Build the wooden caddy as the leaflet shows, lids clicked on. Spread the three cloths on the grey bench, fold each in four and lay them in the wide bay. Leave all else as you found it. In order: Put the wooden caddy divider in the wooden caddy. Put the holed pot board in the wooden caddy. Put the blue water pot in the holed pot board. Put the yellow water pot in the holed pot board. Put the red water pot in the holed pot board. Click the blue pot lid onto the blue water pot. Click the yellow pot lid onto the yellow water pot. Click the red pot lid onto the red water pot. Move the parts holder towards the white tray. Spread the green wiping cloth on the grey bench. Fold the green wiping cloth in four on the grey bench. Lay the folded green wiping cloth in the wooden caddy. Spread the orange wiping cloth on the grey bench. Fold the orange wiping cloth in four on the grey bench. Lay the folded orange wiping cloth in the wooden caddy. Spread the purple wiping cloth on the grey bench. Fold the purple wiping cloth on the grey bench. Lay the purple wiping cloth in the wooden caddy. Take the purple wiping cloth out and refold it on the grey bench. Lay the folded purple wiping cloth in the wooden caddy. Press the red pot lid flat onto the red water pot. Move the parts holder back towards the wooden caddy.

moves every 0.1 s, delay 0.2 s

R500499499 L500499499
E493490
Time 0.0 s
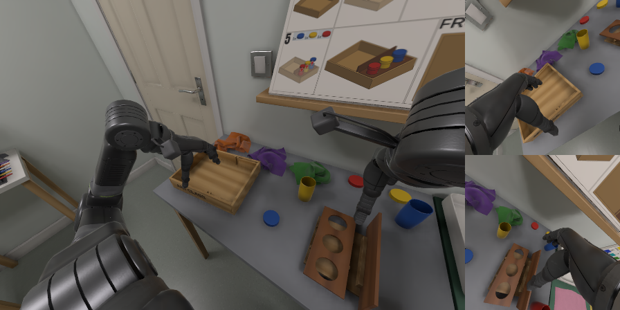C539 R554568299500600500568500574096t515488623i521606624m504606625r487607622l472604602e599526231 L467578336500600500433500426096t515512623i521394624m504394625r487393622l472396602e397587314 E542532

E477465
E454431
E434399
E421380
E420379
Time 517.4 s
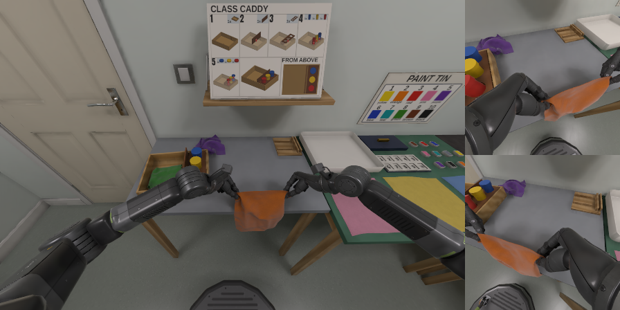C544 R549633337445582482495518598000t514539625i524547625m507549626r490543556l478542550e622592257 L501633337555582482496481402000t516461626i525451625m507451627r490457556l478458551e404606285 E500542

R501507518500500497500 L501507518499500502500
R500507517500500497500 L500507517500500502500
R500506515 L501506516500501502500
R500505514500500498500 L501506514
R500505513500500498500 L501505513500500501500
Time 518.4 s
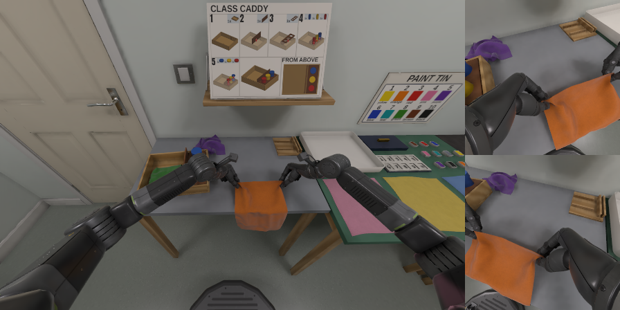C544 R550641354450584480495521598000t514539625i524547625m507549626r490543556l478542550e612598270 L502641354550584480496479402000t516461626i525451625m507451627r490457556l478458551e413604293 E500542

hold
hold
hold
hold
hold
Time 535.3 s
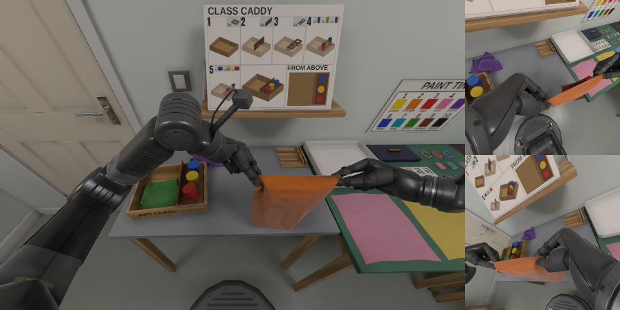C544 R562579312409541504514520597000t514539625i524547625m507549626r490543556l478542550e632546214 L512578313555573460482463409000t516461626i525451625m507451627r490457556l478458551e418584308 E500542

R498498501499494485500 L499499500502502504500
R498497501499494485500 L499499499501502504500
R498498501498495485500 L500499500501501504500e502488505
R498498502498495485500 L500499500501501504500
R497498502498494485500 L499500501502501504500e499484505
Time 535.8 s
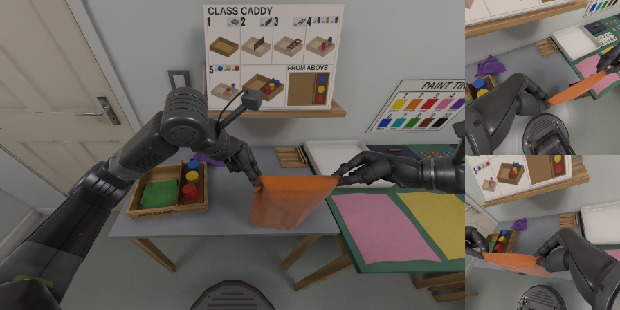C544 R562579312423563495510520598000t514539625i524547625m507549626r490543556l478542550e633545220 L512579312548578460482465408000t516461626i525451625m507451627r490457556l478458551e420581310 E500542

R497498501498494485500 L499500500502502504500
R497498501499495485500 L499499500502502504500e501486504
R498498501499495486500 L500499499501502504500
R497498500498494486500 L500499500501502504500e502488503
R497498500498494485500 L499500500501501504500
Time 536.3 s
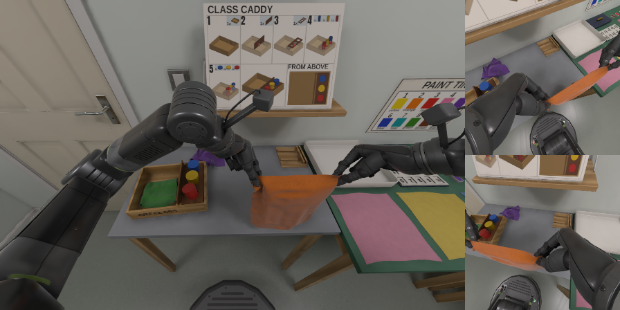C544 R562578312443581486506521598000t514539625i524547625m507549626r490543556l478542550e634549232 L512578312541583462482466408000t516461626i525451625m507451627r490457556l478458551e420574312 E500542

R497499501498494485500 L499499500502501504500e500485503
R497499501498494485500 L499500500502502504500
R497499501498495485500 L499499500502502504500e502486503
R497499500499495485500 L499499499501502504500
R497499500499494485500 L499499499501501504500
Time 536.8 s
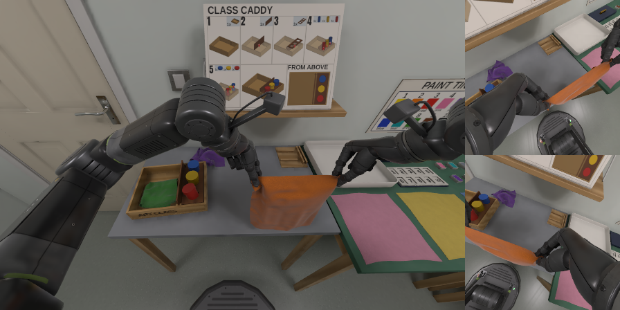C544 R562579313467592478502524597000t514539625i524547625m507549626r490543556l478542550e633556248 L512579313534586463482467407000t516461626i525451625m507451627r490457556l478458551e421567313 E500542

R497499500498494485500 L500499499502501504500e503487502
R497499500498495485500 L500499499502502504500e501483502
R497499500498495485500 L499499500501502504500
R497499499499495488500 L499500500501501503500e502490501
R497499499499497492500 L499499499501501502500
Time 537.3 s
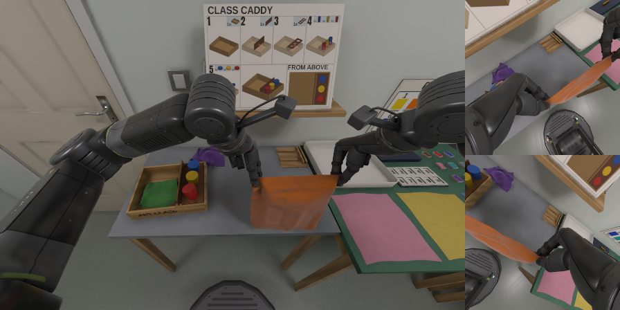C544 R563579313495596474500526596000t514539625i524547625m507549626r490543556l478542550e628559265 L512579313526590464481468407000t516461626i525451625m507451627r490457556l478458551e422561314 E500542

Re497495505
R499499499500499498500
hold
hold
hold
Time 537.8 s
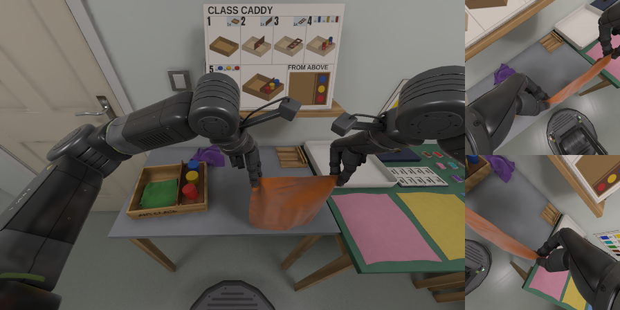C544 R563579313506596472498528596000t514539625i524547625m507549626r490543556l478542550e625558272 L512579313523591465481469407000t516461626i525451625m507451627r490457556l478458551e423558314 E500542

hold
hold
hold
hold
hold
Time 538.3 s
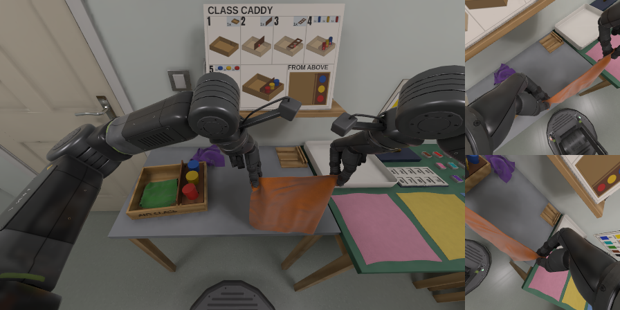C544 R563579313506596472498528596000t514539625i524547625m507549626r490543556l478542550e625558272 L512579313523591465481469407000t516461626i525451625m507451627r490457556l478458551e423558314 E500542

hold
hold
hold
L499499498
hold
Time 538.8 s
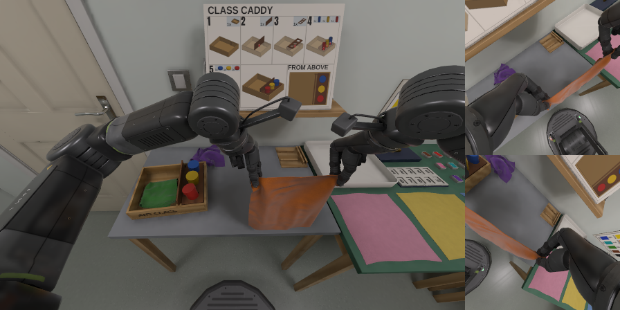C544 R563579313506596472498528596000t514539625i524547625m507549626r490543556l478542550e625558272 L512579313523591465481469407000t516461626i525451625m507451627r490457556l478458551e423558314 E500542

hold
hold
hold
hold
hold
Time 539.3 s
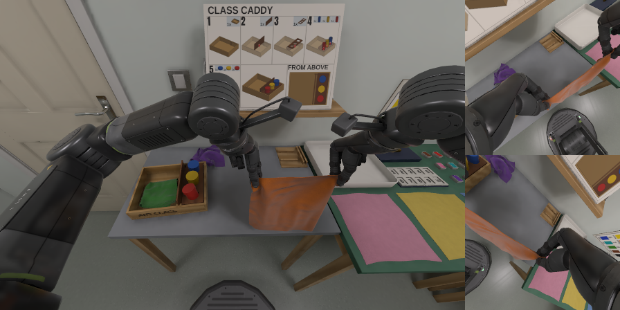C544 R563579313506596472498528596000t514539625i524547625m507549626r490543556l478542550e625558272 L512579312523591465481469407000t516461626i525451625m507451627r490457556l478458551e423558314 E500542

hold
hold
hold
hold
hold
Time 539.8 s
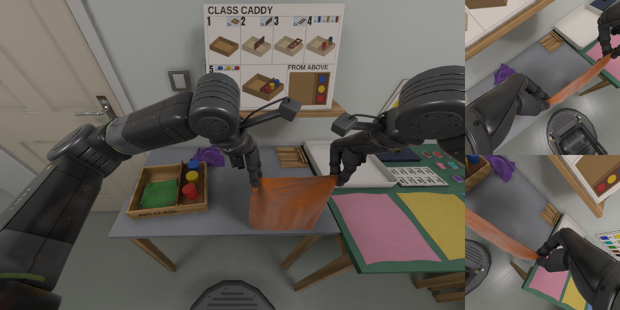C544 R563579313506596472498528596000t514539625i524547625m507549626r490543556l478542550e625558272 L512579312523591465481469407000t516461626i525451625m507451627r490457556l478458551e423558314 E500542

hold
hold
hold
hold
hold
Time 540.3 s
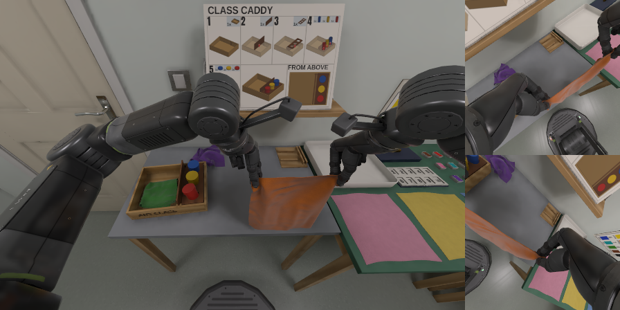C544 R563579313506596472498528596000t514539625i524547625m507549626r490543556l478542550e625558272 L512579312523591465481469407000t516461626i525451625m507451627r490457556l478458551e423558314 E500542

hold
hold
hold
hold
hold
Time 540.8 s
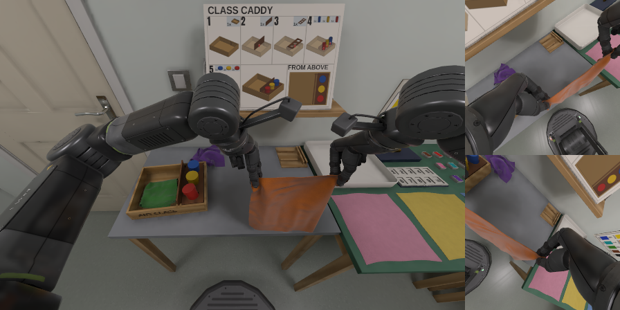C544 R563579313506596472498528596000t514539625i524547625m507549626r490543556l478542550e625558272 L512579312523591465481469407000t516461626i525451625m507451627r490457556l478458551e423558314 E500542

hold
hold
hold
hold
hold
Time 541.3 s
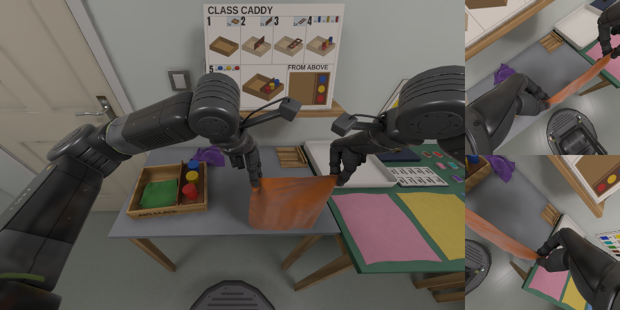C544 R563579313506596472498528596000t514539625i524547625m507549626r490543556l478542550e625558272 L512579312523591465481469407000t516461626i525451625m507451627r490457556l478458551e423558314 E500542

R498502500501500498500 L498501500500499499500
R497504500501500497500e499497502 L497504501501499497500
R496506500502499495500e499496503 L496506501501499496500
R496506501503499495500e497496504 L496507501500498495500
R495508501503499494500e497497506 L496507501500498494500
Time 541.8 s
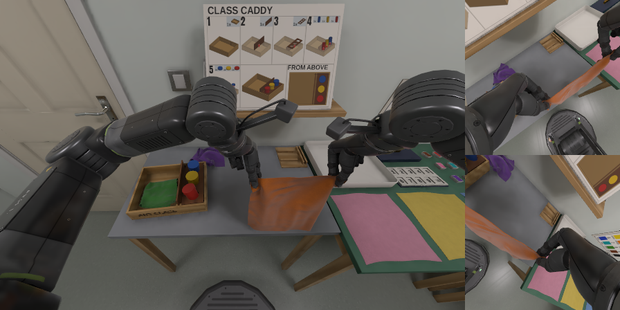C544 R562581313509596473499527596000t514539625i524547625m507549626r490543556l478542550e625557273 L511581313526590466481470407000t516461626i525451625m507451627r490457556l478458551e421560314 E500542

R496509502503499493500e496496507 L496508502501498494500
R495509502503498493500e495496508 L495509503501498494500
R494508502503498494500e495497508 L494508503501498494500
R492507502e495498508 L491507503500499496500
R490505503e494498509 L489504504
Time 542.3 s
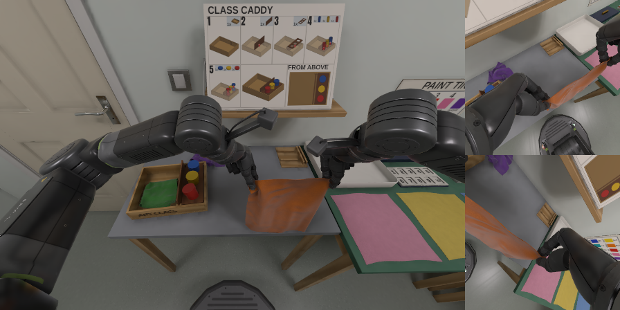C544 R561585315520596479499522598000t514539625i524547625m507549626r490543556l478542550e623555276 L510585314536587467482472406000t516461626i525451625m507451627r490457556l478458551e416566312 E500542

R488503505e492496511 L489503504
R488503505e492496511 L488503504
R488504505e492495510 L487504504
R488504504e491495510 L487503505
R487503505e491495511 L488503505
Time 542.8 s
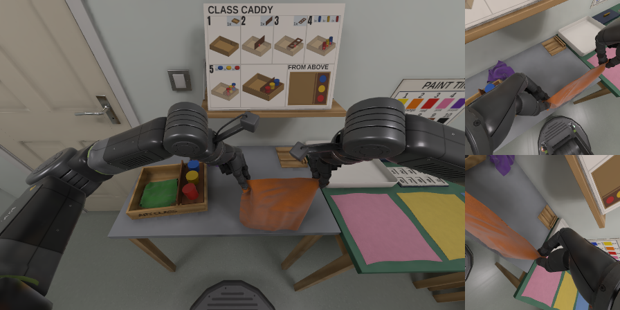C544 R557588317522595480499521598000t514539625i524547625m507549626r490543556l478542550e620554281 L506587316538586467481472406000t516461626i525451625m507451627r490457556l478458551e409569308 E500542

R488503505e492496510 L488504506
R489503506 L489504507
R490502507 L489503507
R490503508 L490503507
R490503507 L490502507
